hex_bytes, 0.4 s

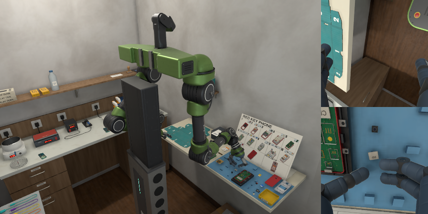R 458 1000 1181, 4 100 -3, -70 5 71, 14, tips 0 -16 130, 12 15 130, -12 15 130. L -32 921 1382, 33 89 30, -66 45 -60, 126, tips 0 75 145, 12 -74 147, -12 -74 147. Base. Camera 1931, -2 41 91, 100 6 0

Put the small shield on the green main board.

85680F88C802808848E55800800800800800800800800800800800800800800800000800800800800800800800800800800800800
